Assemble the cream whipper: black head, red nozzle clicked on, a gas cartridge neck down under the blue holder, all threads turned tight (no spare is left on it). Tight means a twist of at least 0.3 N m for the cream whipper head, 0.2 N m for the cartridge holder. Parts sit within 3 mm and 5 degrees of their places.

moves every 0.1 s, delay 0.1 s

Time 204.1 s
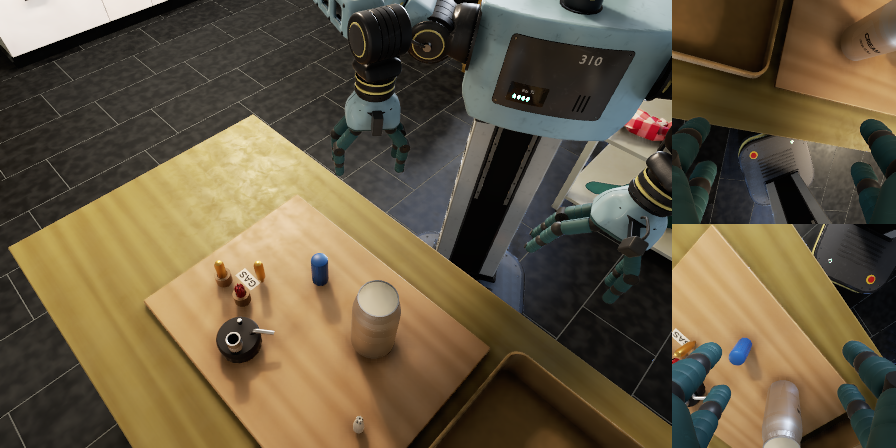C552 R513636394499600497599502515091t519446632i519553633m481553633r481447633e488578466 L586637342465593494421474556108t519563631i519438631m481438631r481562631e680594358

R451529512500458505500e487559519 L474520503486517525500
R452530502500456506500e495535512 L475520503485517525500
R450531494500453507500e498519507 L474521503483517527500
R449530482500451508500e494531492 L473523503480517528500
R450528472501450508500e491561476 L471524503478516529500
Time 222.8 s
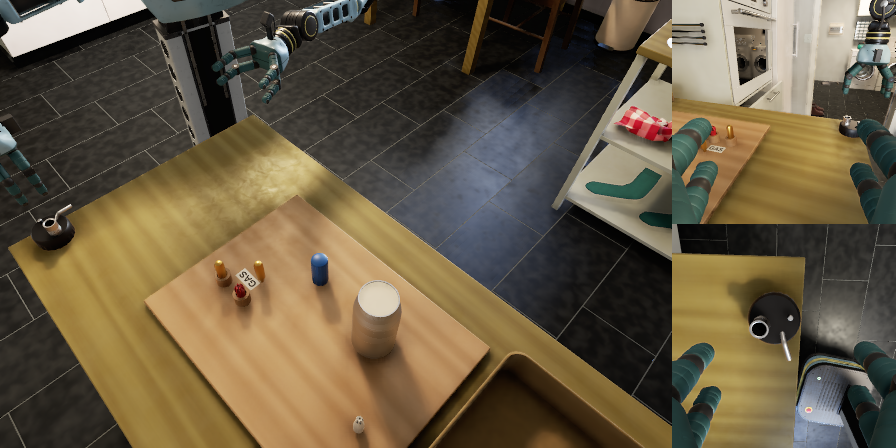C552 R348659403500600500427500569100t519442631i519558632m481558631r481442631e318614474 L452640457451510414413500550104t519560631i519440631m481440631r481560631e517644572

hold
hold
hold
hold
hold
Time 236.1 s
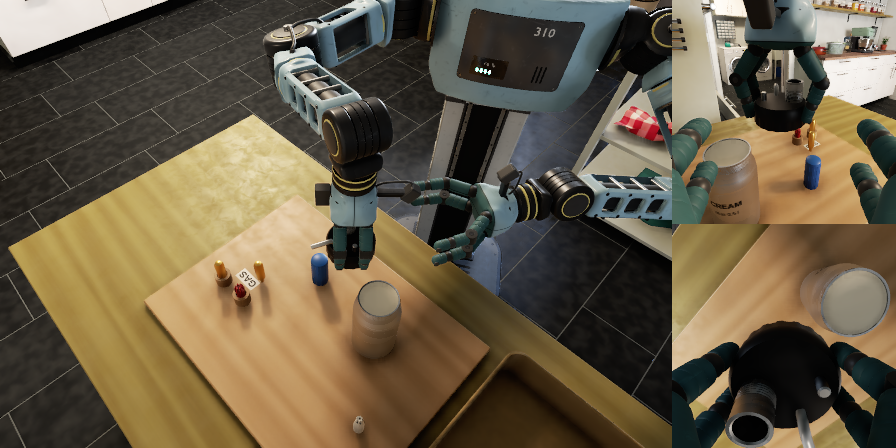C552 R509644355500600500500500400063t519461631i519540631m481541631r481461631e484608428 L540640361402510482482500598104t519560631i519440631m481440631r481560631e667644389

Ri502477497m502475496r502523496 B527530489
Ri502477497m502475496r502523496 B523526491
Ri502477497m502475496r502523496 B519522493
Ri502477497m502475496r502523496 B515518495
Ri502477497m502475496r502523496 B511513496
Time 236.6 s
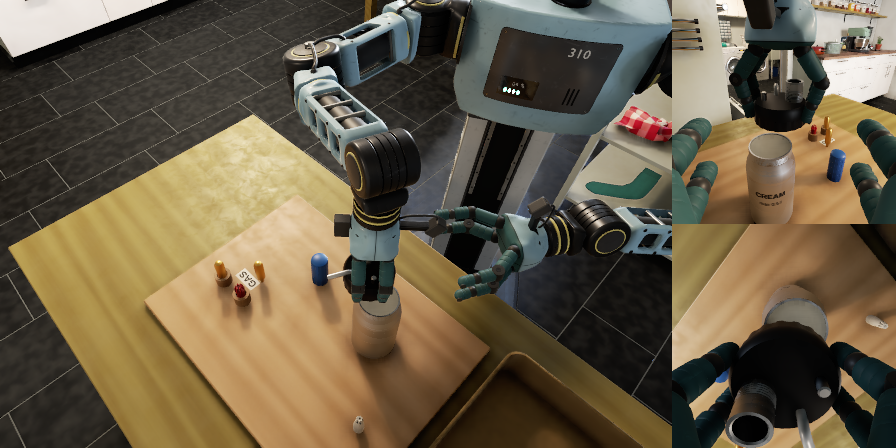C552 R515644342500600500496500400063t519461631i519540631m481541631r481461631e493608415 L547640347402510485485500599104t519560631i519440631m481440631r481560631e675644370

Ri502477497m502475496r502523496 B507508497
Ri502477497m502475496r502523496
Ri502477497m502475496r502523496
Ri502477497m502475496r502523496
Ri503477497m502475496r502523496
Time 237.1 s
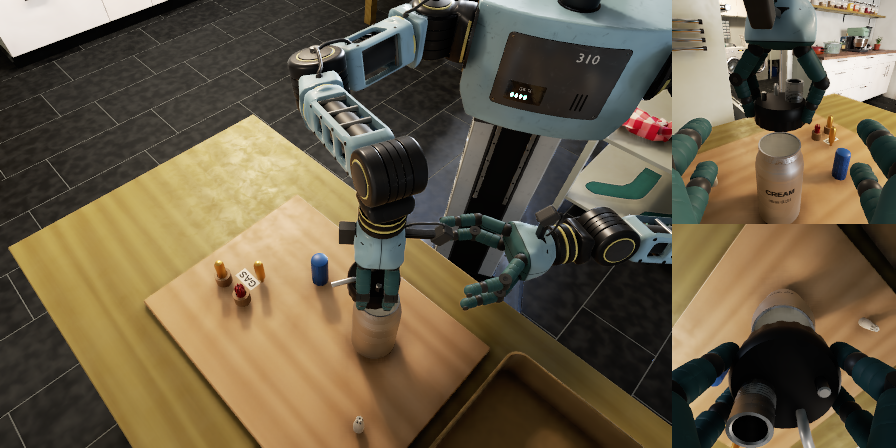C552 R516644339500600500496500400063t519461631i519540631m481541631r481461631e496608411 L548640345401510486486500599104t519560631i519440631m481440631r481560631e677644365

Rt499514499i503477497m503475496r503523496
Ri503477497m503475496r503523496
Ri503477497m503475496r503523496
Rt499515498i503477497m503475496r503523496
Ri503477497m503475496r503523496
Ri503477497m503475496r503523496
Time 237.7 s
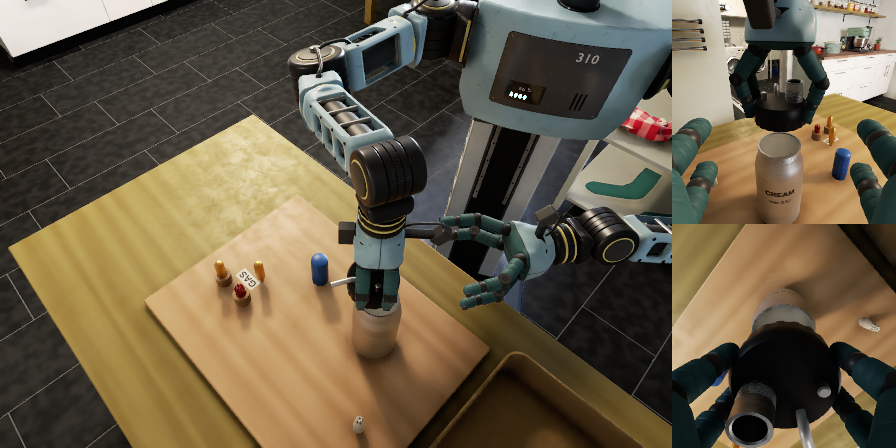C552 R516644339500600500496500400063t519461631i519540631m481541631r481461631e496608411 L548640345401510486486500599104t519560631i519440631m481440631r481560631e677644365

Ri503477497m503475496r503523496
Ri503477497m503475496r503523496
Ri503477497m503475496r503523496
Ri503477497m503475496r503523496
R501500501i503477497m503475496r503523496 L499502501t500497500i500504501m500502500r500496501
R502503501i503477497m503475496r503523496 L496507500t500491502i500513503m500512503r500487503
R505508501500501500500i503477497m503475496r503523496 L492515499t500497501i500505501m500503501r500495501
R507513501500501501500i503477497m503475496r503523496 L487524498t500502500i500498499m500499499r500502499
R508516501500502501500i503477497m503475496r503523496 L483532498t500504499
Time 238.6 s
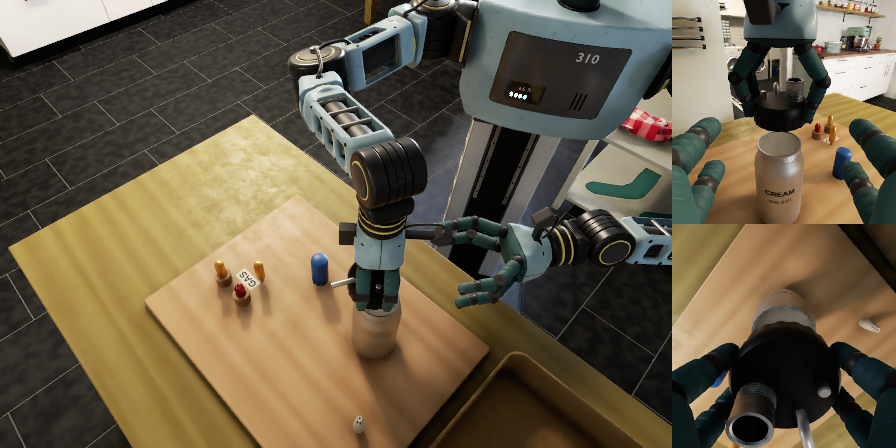C552 R516645340500600500496500400063t519461631i519540631m481541631r481461631e496608411 L546642344401510486486500599091t519554632i519448633m481446633r481553633e676645365

R507514501i503477497m503475496r503523496 L480537497t500502499i500496499
R506510501i503477497m503475496r503523496 L479538497
Ri503477497m503475496r503523496 L478539497
Ri503477497m503475496r503523496 L478539497
Ri503477497m503475496r503523496 L478538496500499500500
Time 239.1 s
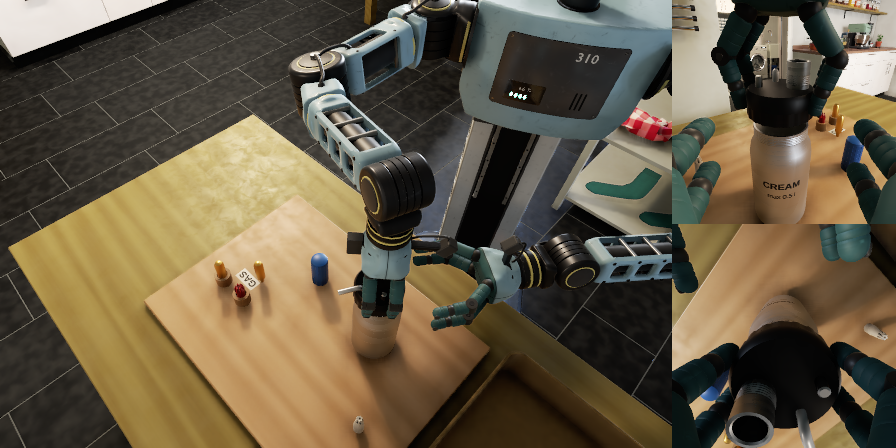C552 R519651339499600500494500400063t519461631i519540631m481541631r481461631e496610411 L539656343401510486486500599099t519558631i519442631m481442631r481558631e668649366

Ri503477497m503475496r503523496 L478538496
Ri503477497m502475496r503523496 L477537496
Ri503477497m502475496r502523496 L475535496
Ri503477497m502475496r502523496 L472531496
Ri503477497m502475496r502523496 L471525496
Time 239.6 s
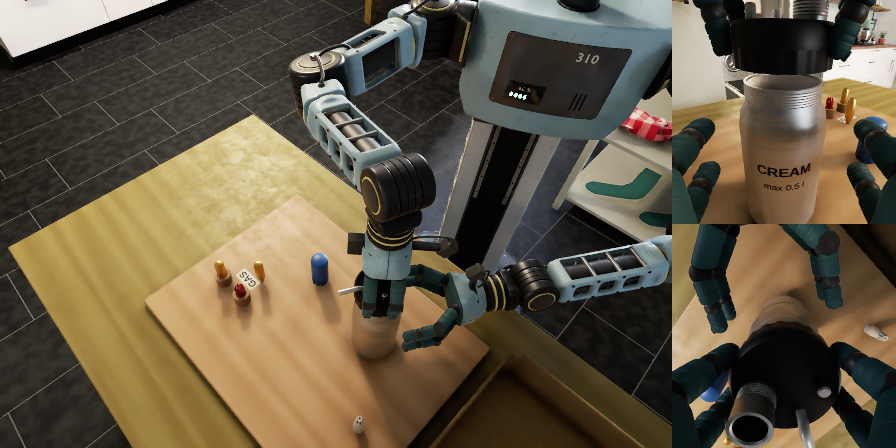C552 R519651339499600500494500400063t519461631i519540631m481541631r481461631e496610411 L529671341401510486486500599099t519558631i519442631m481442631r481558631e656651366

Ri503477497m502475496r502523496 L474519497
Ri503477497m502475496r502523496 L481512498
Ri502477497m502475496r502523496
Ri502477497m502475496r502523496 L496502500
Ri502477497m502475496r502523496
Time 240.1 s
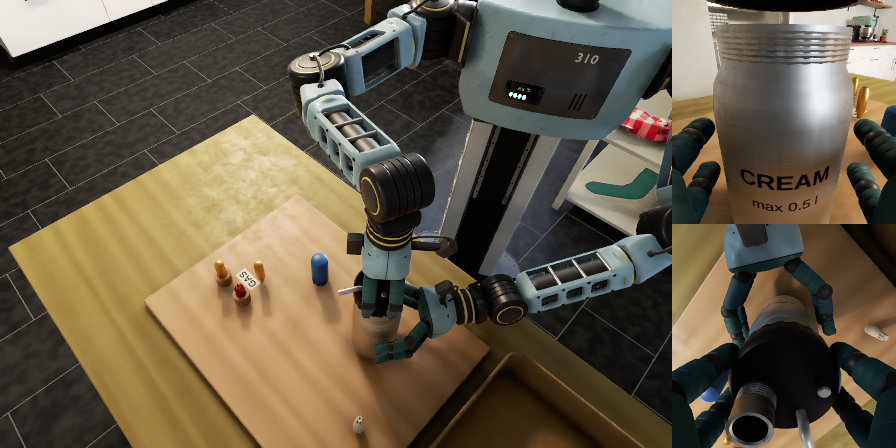C552 R519651340499600500494500400063t519461631i519540631m481541631r481461631e496610411 L519679339402510486485500599099t519558631i519442631m481442631r481558631e643649367

Ri502477497m502475496r502523496
R501500501i502477497m502475496r502523496
Ri502477497m502475496r502523496
Ri502477497m502475496r502523496
Ri502477497m502475496r502523496 Lt500495500i500505500m500504500r500495500
Ri502477497m502475496r502523496 Lm500505500r500494500
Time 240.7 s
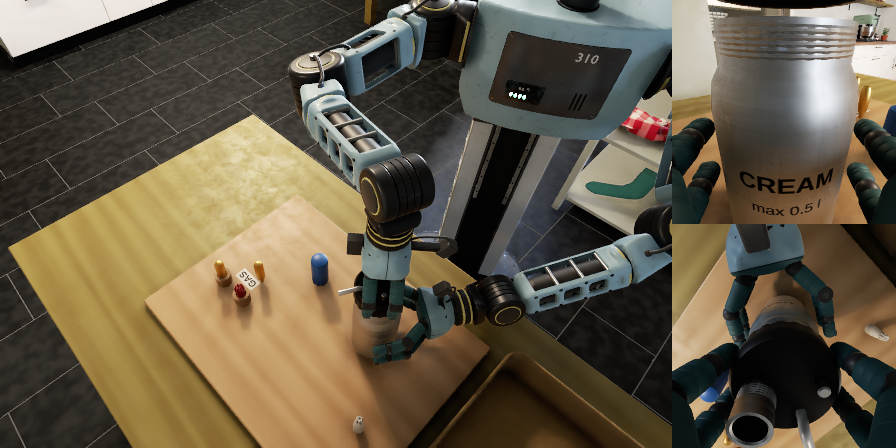C552 R519651340499600500494500400063t519461631i519540631m481541631r481461631e496611411 L519680339402510485485500599099t519558631i519442631m481442631r481558631e643649367

Ri502477497m502475496r502523496 Lt500495500i500505500
Ri502477497m502475496r502523496 Lt500495500i500505500m500504500r500494500
Ri502477497m502475496r502523496 Lt500495500i500505500m500504500r500494500
Ri502477497m502475496r502523496 Lt500495500i500505500m500505500r500494500
Ri502477497m502475496r502523496 Lt500495500i500505500m500505500r500494500
Ri502477497m502475496r502523496 Lt500495500i500505500m500505500r500494500
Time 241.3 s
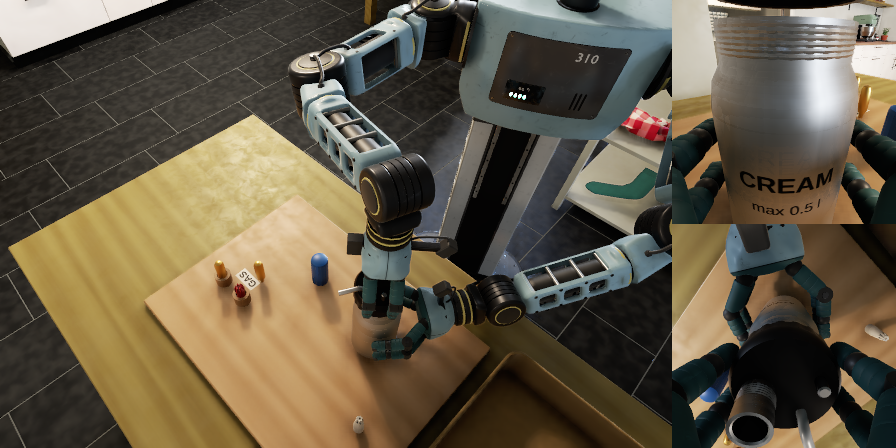C552 R519651340499600500494500400063t519461631i519540631m481541631r481461631e496611411 L519680339402510485485500599081t519548631i519451631m481449631r481548631e643649367

Ri502477497m502475496r502523496 Lt500495500i500505500m500505500r500494500
Ri502477497m502475496r502523496 Lt500500501i500501500m500505500r500500501
Ri502477497m502475496r502523496 Lt500495500i500508500m500507500r500492500
Ri502477497m502475496r502523496 Lt500483499i500525498m500524499r500474498
Ri502477497m502475496r502523496 Lt500472495i500540492m500539493r500459491
Ri502477497m502475496r502523496 Lt500470494i500545489m500544490r500455488
Ri502477497m502475496r502523496 Lt500472495
Ri502477497m502475496r502523496
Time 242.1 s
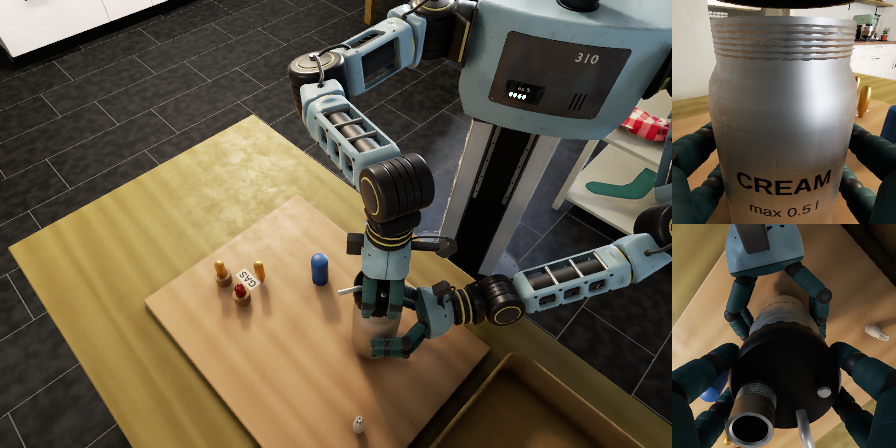C552 R519651340499600500494500400063t519461631i519540631m481541631r481461631e496611411 L519680339402510485485500599070t519542631i519455631m481455631r481542631e643649367

Ri502477497m502475496r502523496
Ri502477497m502475496r502523496
Ri502477497m502475496r502523496
Ri502477497m502475496r502523496
Ri502477497m502475496r502523496
Ri502477497m502475496r502523496
Ri502477497m502475496r502523496 L502500501
Ri502477497m502475496r502523496
Ri502477497m502475496r502523496
Ri502477497m502475496r502523496
Ri502477497m502475496r502523496
Ri502477497m502475496r502523496
Ri502477497m502475496r502523496
Ri502477497m502475496r502523496
Ri502477497m502475496r502523496
Ri502477497m502475496r502523496
R502500501i502477497m502475496r502523496
R502502501500499500500i502477497m502475496r502523496
R503504500i502477497m502475496r502523496
R503506500500498500500i502477497m502475496r502523496
R503506500i502477497m502475496r502523496
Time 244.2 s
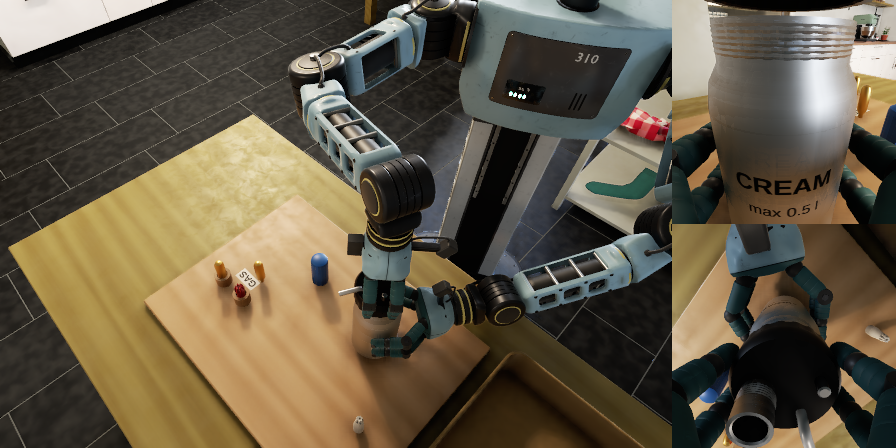C552 R519652340499600500494500400063t519461631i519540631m481541631r481461631e496611411 L519680339402510485485500599070t519542631i519455631m481455631r481542631e643649367

R502507501i502477497m502475496r502523496
R501507501i502477497m502475496r502523496
R501507501i502477497m502475496r502523496
R501506501i502477497m502475496r502523496
R501505501i502477497m502475496r502523496
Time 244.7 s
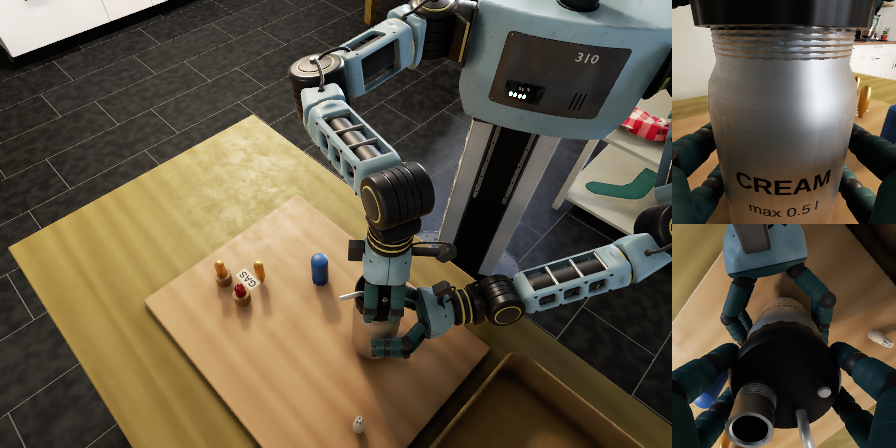C552 R519655340499600500496500400063t519461631i519540631m481541631r481461631e496612411 L519680339402510485485500599070t519542631i519455631m481455631r481542631e643649367

R501505501i502477497m502475496r502523496
Ri502476497m502475496r502523496
R500499500i502476497m502475496r502523496
R500499500i502476497m502475496r502523496
Ri502476497m502474496r502523496
Ri502477497m502475496r502523496
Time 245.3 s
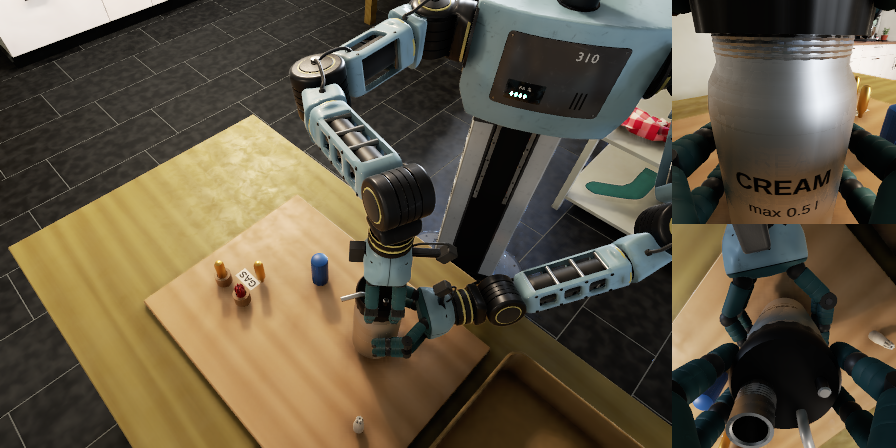C552 R520655340499600500496500400063t519461631i519540631m481541631r481461631e496612411 L519680339402510485485500599070t519542631i519455631m481455631r481542631e643649367

Ri502477497m502475496r502523496
Ri502477497m502475496r502523496
R500500501500501500500t499516498i502474496m502472495r502526495
R500501501500507501500t499517498i502472495m502470494r502528494
R500501500500516501500t499518498i502472495m502470494r502528494
R500501500500531500500i502472495m502470494r502528494
R500501500500545500500i502472495m502470494r502527494
R500501500500559500500t500517498i502473495m502471494r502527494
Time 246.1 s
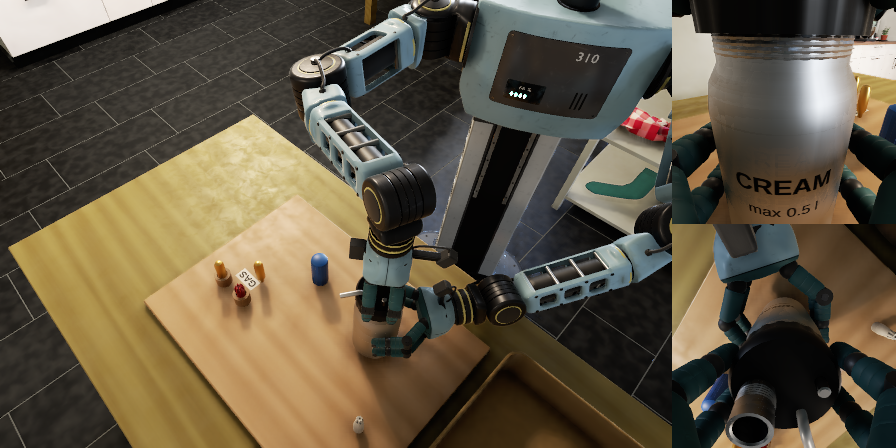C552 R520655340499600500482500402062t518461631i519540631m481541631r481461631e496612411 L519680339402510485485500599070t519542631i519455631m481455631r481542631e643649367

R500501500500568500500i502473495m502471494r502527494
R500501500500574500500i502473495m502471494r502527494
R500501500500576500500i502473495m502471494r502527494
R500501500500577500500i502473496m502472495r502527495
R500501501500577500500i502474496m502472495r502527495
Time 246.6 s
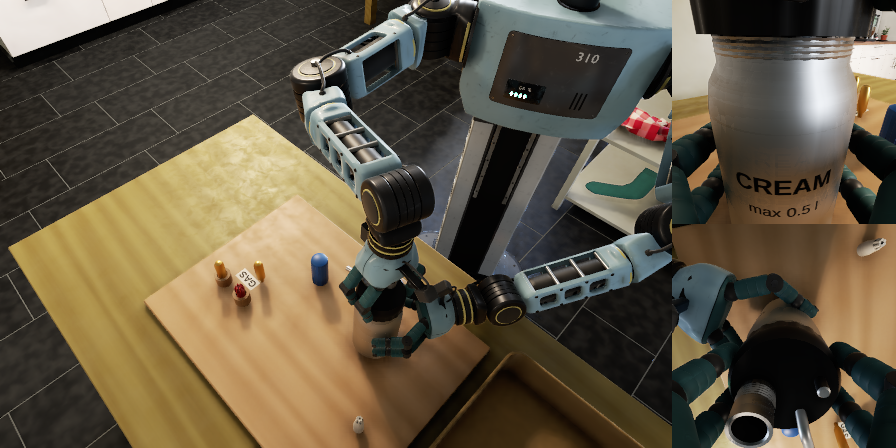C552 R520655339500600501413500451062t519461631i519540631m481540631r481461631e496613411 L519680339402510485485500599070t519542631i519455631m481455631r481542631e643649367

R499501501500577500500i502474496m502472495r502527495
R499501501500576500500i502474496m502472495r502527495
R500501501500576500500i502474496m502472495r502527495
R500501502500576500500i502474496m502472495r502527495
R500501502500576500500i502474496m502472495r502527495
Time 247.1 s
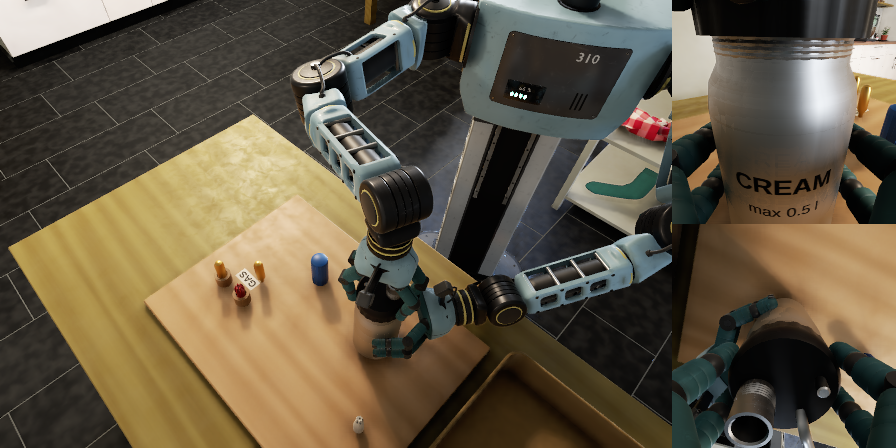C552 R520655339501600500414500550062t519461631i519540631m481540631r481461631e496614411 L519680339402510485485500599070t519542631i519455631m481455631r481542631e643649367

R499501502500576500500i502474496m502472495r502527495
R500501502500576500500i502474496m502472495r502527495
R500501502500576499500i502474496m502472495r502527495
R500501502500576499500i502474496m502472495r502527495
R500501502500576499500i502474496m502472495r502527495
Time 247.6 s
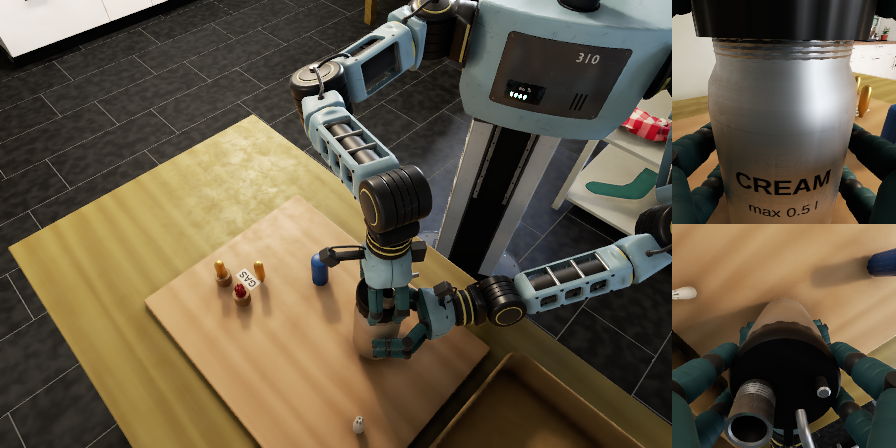C552 R519655339501600500499500600062t519461631i519540631m481540631r481461631e496616411 L519680339402510485485500599070t519542631i519455631m481455631r481542631e643649367

R500501502500576500500i502474496m502472495r502527495
R500501502500576500500i502474496m502472495r502527495
R501501502500576500500t499517498i502474496m502473495r502527495
R500501502500577500500i502474496m502473495r502527495
R500501502500577500500i502474496m502473495r502526495
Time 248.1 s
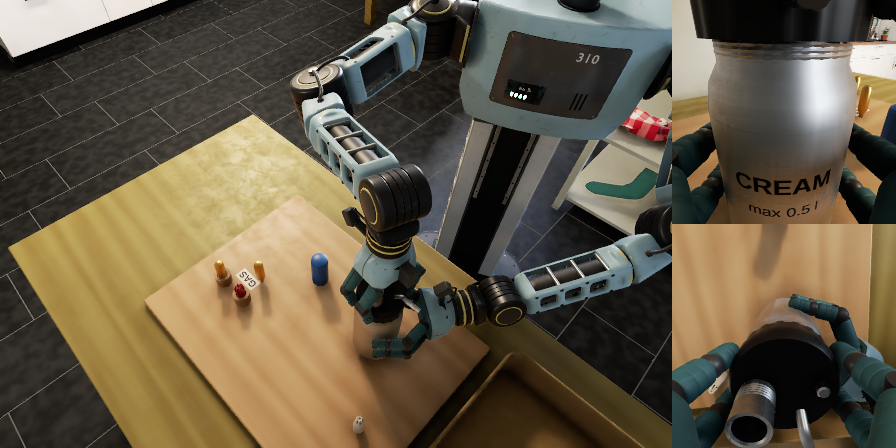C552 R519655339500600499580500561062t519461631i519540631m481540631r481461631e496617411 L519680339402510485485500599070t519542631i519455631m481455631r481542631e643649367

R501501502500576500500i502474496m502473495r502526495
R501501502500576500500i502474496m502473495r502526495
R501501502500573500500i502474496m502472495r502526495
R500501501500563500500i502474496m502472495r502527495
R500501501500549500500i502474496m502472495r502527495
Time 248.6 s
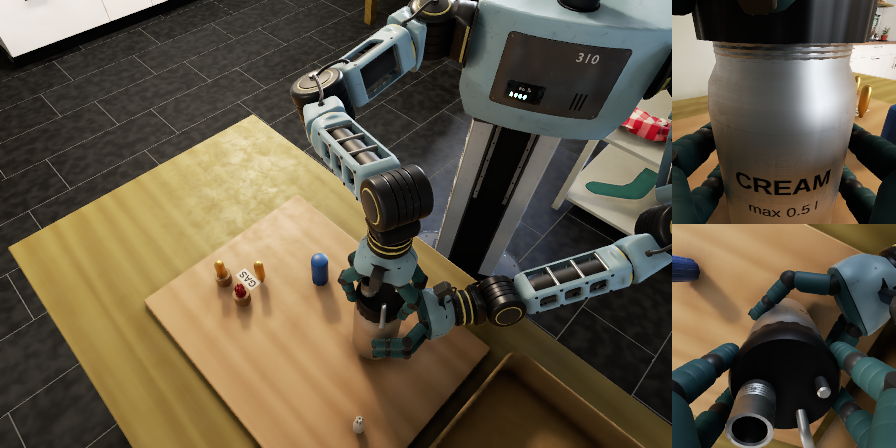C552 R519656339500600499593500462062t519461631i519540631m481541631r481461631e497619411 L519680339402510485485500599070t519542631i519455631m481455631r481542631e643649367

R500501501500531500500i502474496m502472495r502527495
R500501501i502473496m502472495r502527495
Ri502473496m502472495r502527495
Ri502473495m502471494r502527494
Ri502473495m502471494r502527494
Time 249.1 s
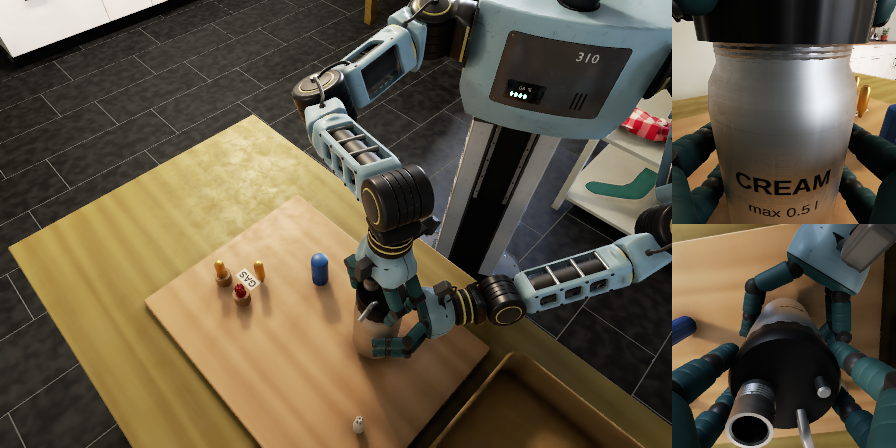C552 R520656340500600500560500420062t519461631i519540631m481541631r481461631e497620410 L519680339402510485485500599070t519542631i519455631m481455631r481542631e643649367

Ri502473495m502471494r502527494
Rt500512499i502481498m502479497r502519497
R500499500t500504500i500494500m500494500r500506500
R500498500t500499500i500501500m500501500r500499500
R500495500500499500500t500497500i500503500m500503500r500497500
R500491500500497500500t500494500i500505500m500505500r500495500
R501484500500493500500t500492500i500507500m500507500r500493500
R501479501500485500500m500504500r500495500e501485496
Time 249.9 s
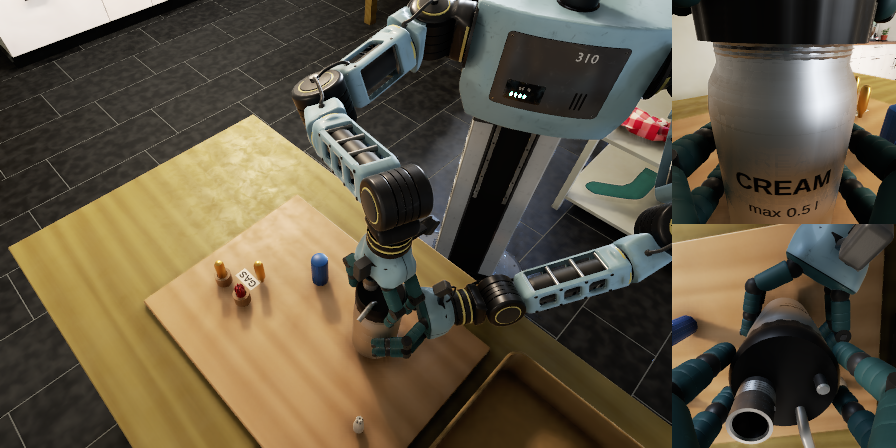C552 R519655339500600500560500420070t519457631i519543631m481544631r481457631e497619410 L519680339402510485485500599070t519542631i519455631m481455631r481542631e643649367

R502477501500472500500t500498500i500502500e499477498
R501478501500458500500e498473499
R501482501500445500500
R501487501500436500500
R501492501500431500500
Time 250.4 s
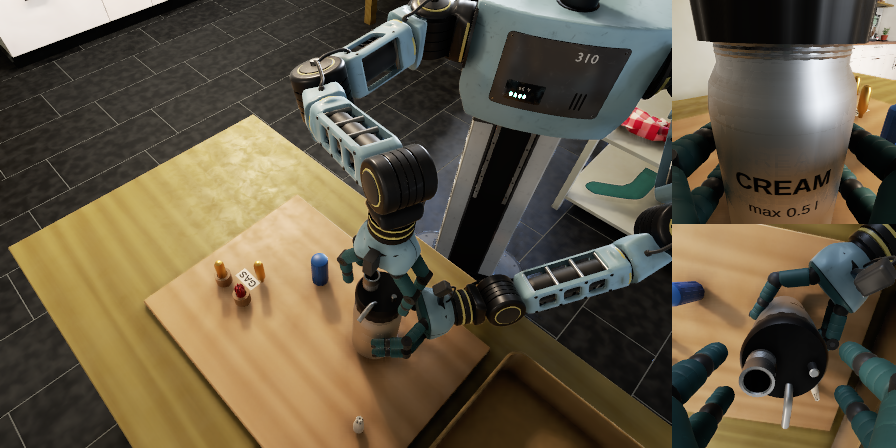C552 R519648339500600500582500443080t519452631i519548631m481548631r481453631e497612410 L519680339402510485485500599070t519542631i519455631m481455631r481542631e643649367

R501496501500429500500
R501498500500428500500
R501499501500427501500
R502499501500427501500
R502500501500427501500
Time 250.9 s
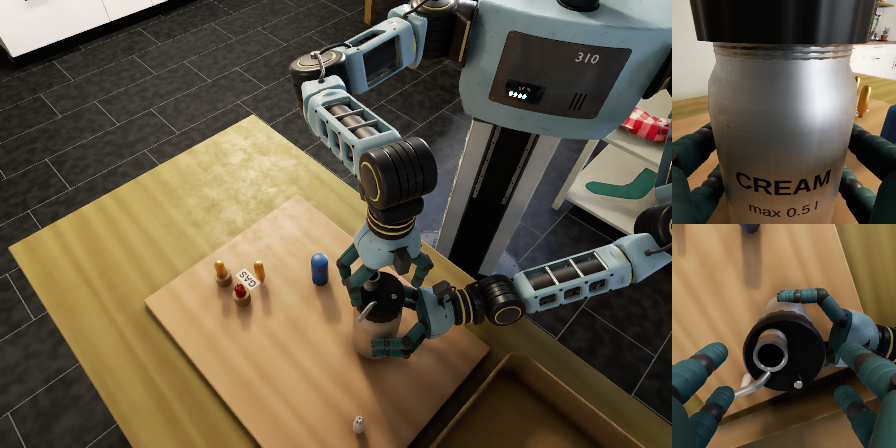C552 R519645339500600500591500542079t519452631i519547631m481548631r481453631e497610410 L519680339402510485485500599070t519542631i519455631m481455631r481542631e643649367

R501500501500427500500
R501499500500427500500
R501499500500427500500
R501499500500427500500
R501499501500427501500
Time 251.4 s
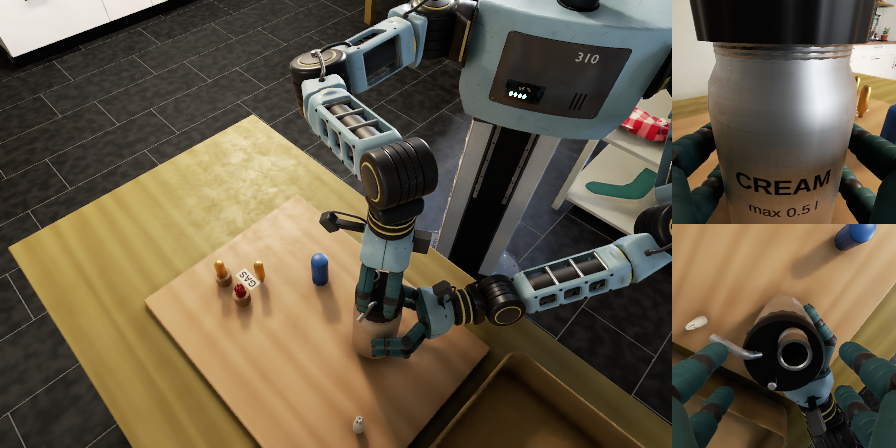C552 R519645339500600500514500599079t519452631i519547631m481548631r481453631e497609410 L519680339402510485485500599070t519542631i519455631m481455631r481542631e643649367

R501500501500428500500
R501501501500428500500
R501504501500429500500
R501509501500433500500
R502514501500440500500
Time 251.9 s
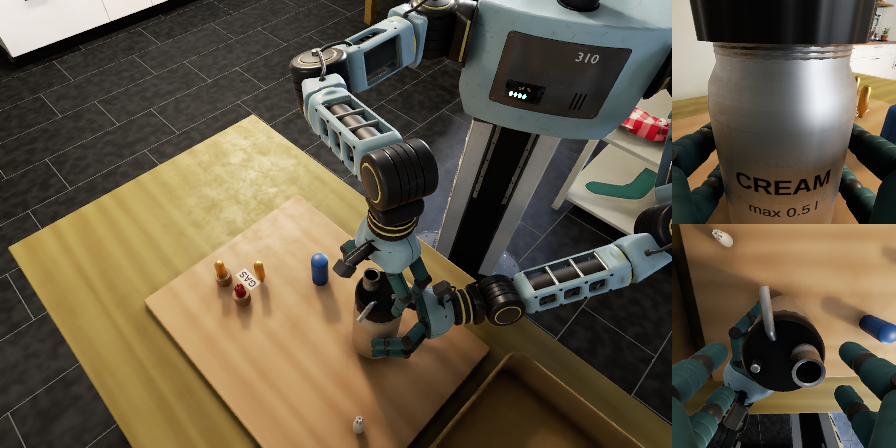C552 R519645339500600500425500566079t519452631i519547631m481548631r481453631e497609410 L519680339402510485485500599070t519542631i519455631m481455631r481542631e643649367

R501519501500454500500
R501521501500468500500
R501520501499482500500
R501517501500491500500
hold
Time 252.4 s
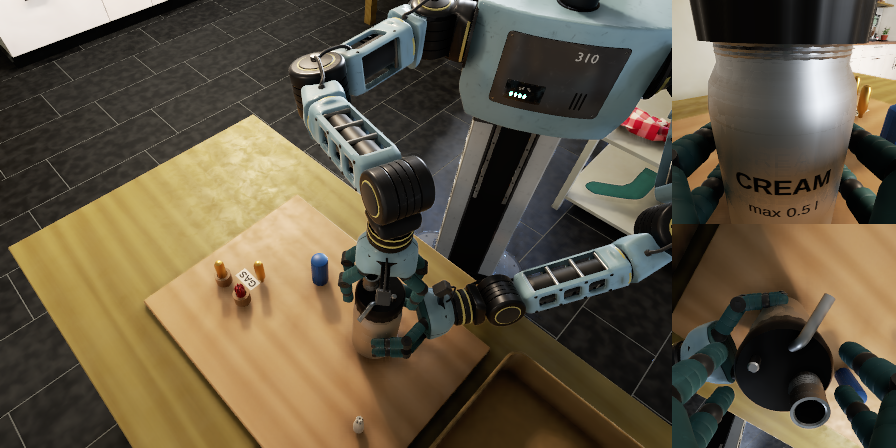C552 R519652340500600500401500511079t519452631i519547631m481548631r481453631e496611411 L519680339402510485485500599070t519542631i519455631m481455631r481542631e643649367

hold
hold
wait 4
R502499500
hold
hold
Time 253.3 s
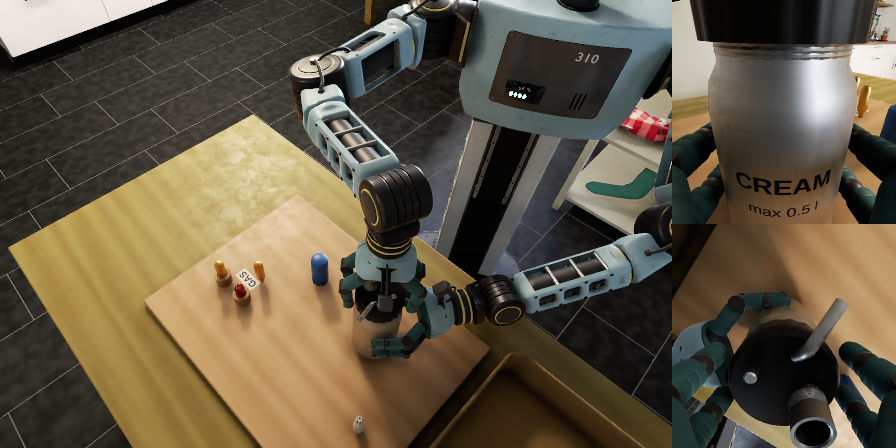C552 R519655339500600500400500508079t519452631i519547631m481548631r481453631e496612411 L519680339402510485485500599070t519542631i519455631m481455631r481542631e643649367

hold
Rt500501500m500499500r500501500
Rt500505500i500496500m500495500r500505500
hold
Rt500505500i500496500m500495500r500505500
Rt500505500i500496500m500495500r500505500
Rt500505500i500496500m500495500r500505500
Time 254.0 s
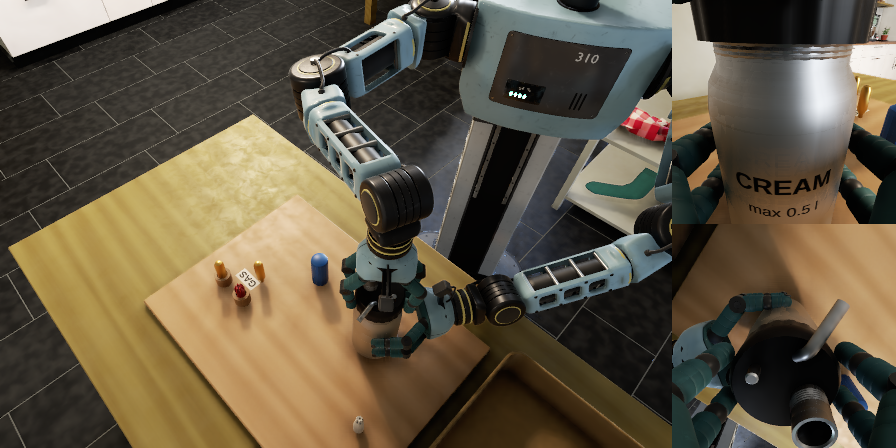C552 R519655339500600500400500508070t519458631i519544631m481543631r481458631e496612411 L519680339402510485485500599070t519542631i519455631m481455631r481542631e643649367

R501499500499501500500t500505500i500496500m500501500r500505500
R501499500499506500500t500505500i500493500m500492500r500507500
R500500500500515500500t500515498i500476497m500475497r500524497
R500500500500529500500t500525495i500461491m500459490r500538490
R500500500500544500500t500528493i500458487m500456486r500543486
R501500500500558500500m500457487
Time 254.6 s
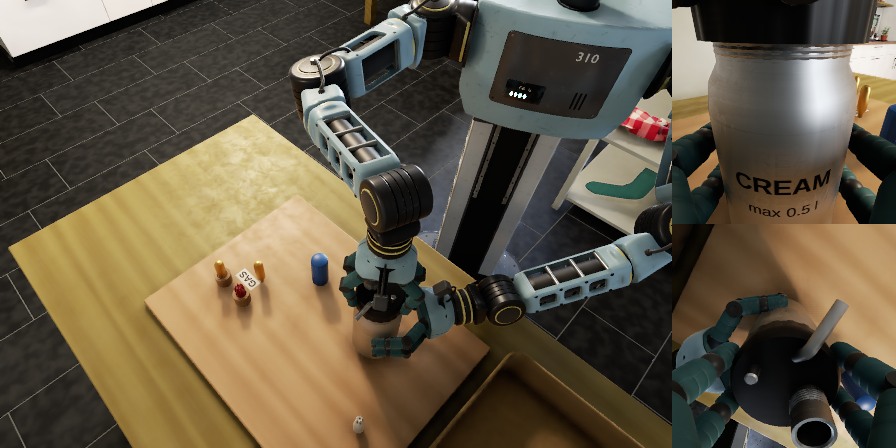C552 R519655339500600500402500521062t519462631i519540631m481540631r481461631e496612411 L519680339402510485485500599070t519542631i519455631m481455631r481542631e643649367

R500500501500568500500
R500500501500573500500
R500500501500576500500
R500500501500577500500
R500500502499577500500
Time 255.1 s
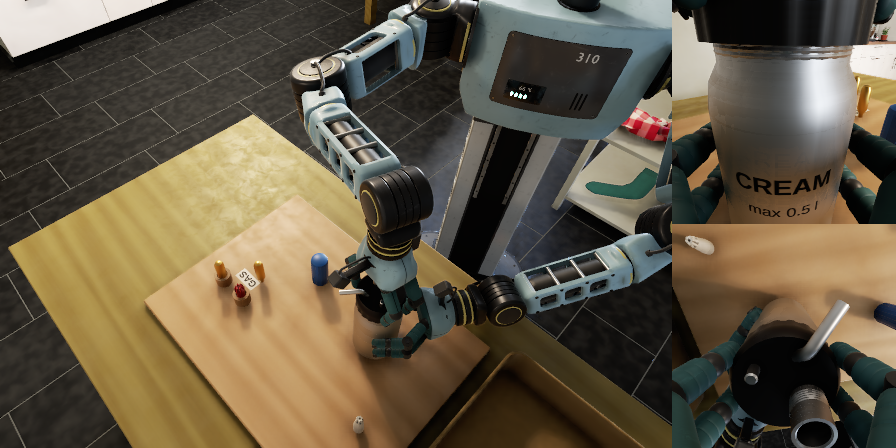C552 R520655339500600500454500589061t520462631i519540631m481540631r481461631e496613411 L519680339402510485485500599070t519542631i519455631m481455631r481542631e643649367

R500500502499577500500
R501500502500577500500
R501500501500577500500
R501500501500577500500
R501500501500577500500
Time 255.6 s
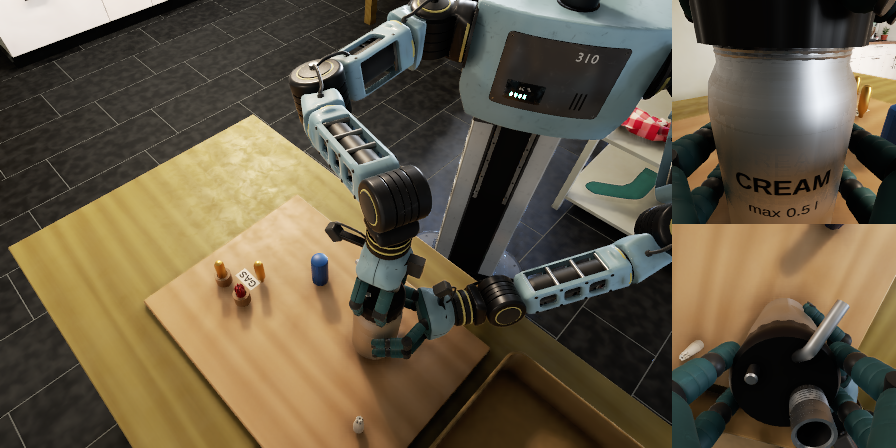C552 R519655339500600500554500584061t520462631i519539631m481540631r481461631e496615411 L519680339402510485485500599070t519542631i519455631m481455631r481542631e643649367

R502500501500577500500
R502500501500577500500
R502500501500577500500
R502500500500577500500
R502500500500575500500
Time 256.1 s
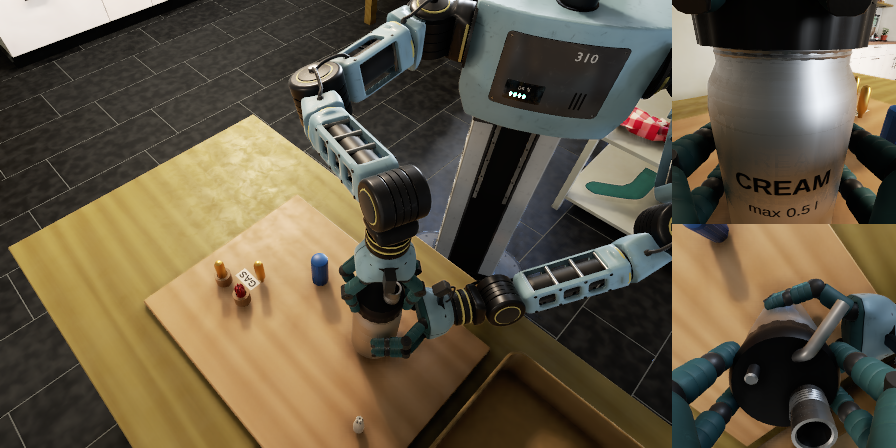C552 R519656339500600500600500495061t520462630i519540631m481540631r481461631e496616411 L519680339402510485485500599070t519542631i519455631m481455631r481542631e642649367

R502500500500565500500
R502500500500551500500
R502499500500533500500
hold
hold
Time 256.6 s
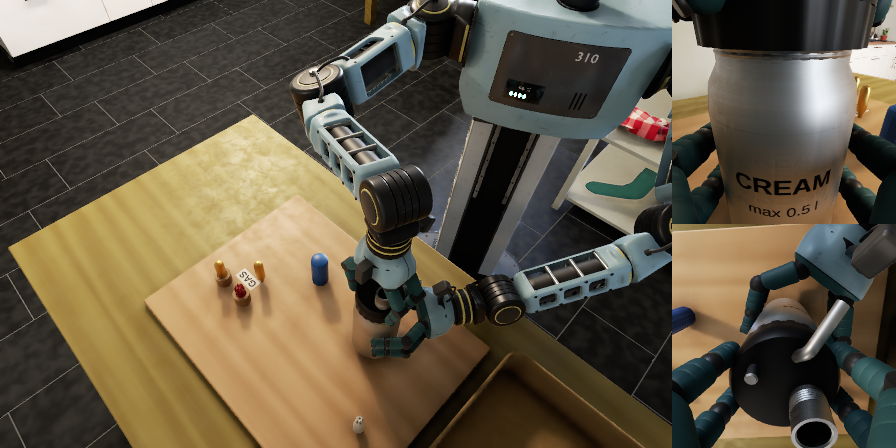C552 R519656340500600500564500423061t520462630i519539631m481540631r481461631e497617411 L519680339402510485485500599070t519542631i519455631m481455631r481542631e643649367

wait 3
Rt499521496i501468493m501467492r501533492
Rt500507499i500489499m500488499r500512499
R501497500500499500500t500499500i500501500m500501500r500499500
R501493500500497500500t500497500i500503500m500503500r500497500
R501486500500493500500t500496500i500505500m500505500r500496500
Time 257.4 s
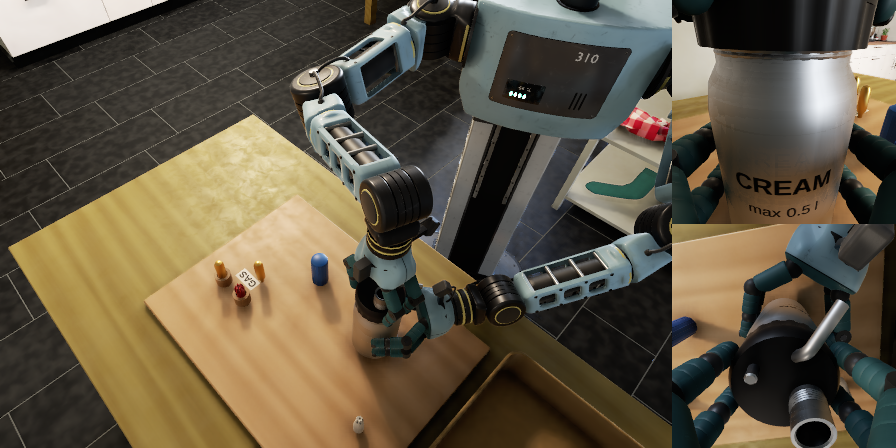C552 R519656339500600500559500420064t520461630i519541631m481541631r481460631e497617411 L519680339402510485485500599070t519542631i519455631m481455631r481542631e643649367

R501479500500486500500t499492500i500508500m500508500r500493500
R502477500500473500500t499492501i500505500m500505500
R502477500500460500500t499496501i500502500m500502500r500497500e501480497
R501482501500445500500t499500500e499480499
R501486501500435500500e500482500
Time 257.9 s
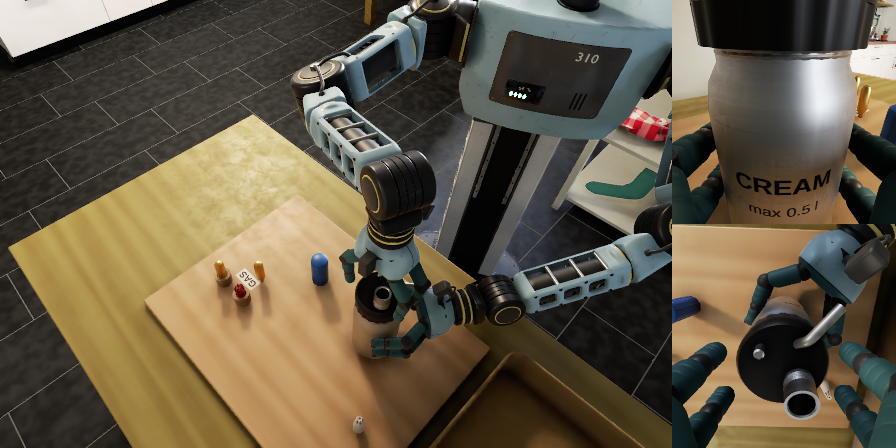C552 R519649339500600500577500437080t519451631i519547631m481547631r481453631e497614410 L519680339402510485485500599070t519542631i519455631m481455631r481542631e643649367

R501492501500428500500
R501495501500425501500
R501498501500424501500
R501499501500423501500
R501499501500423500500
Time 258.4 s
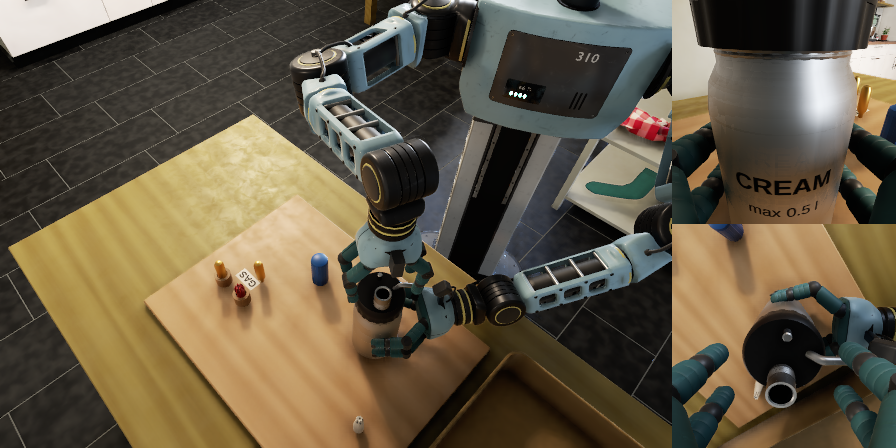C552 R519645339500600500599500515079t518453631i519547631m481547631r481453631e497609410 L519680339402510485485500599070t519542631i519455631m481455631r481542631e642649367

R501499501500423500500
R501499501500423500500
R501500501500423501500
R501500500500424501500
R501500500500424500500
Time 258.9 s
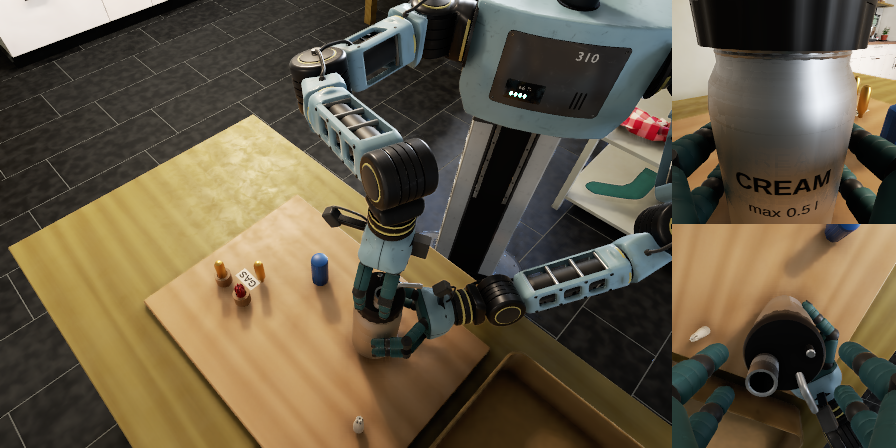C552 R519645339500600500526500597079t518453631i519547631m481547631r481453631e497608410 L519680339402510485485500599070t519542631i519455631m481455631r481542631e642649367

R501499500500424500500
R502499501500423500500
R502499501500423500500
R502500501500423500500
R501500501500423500500
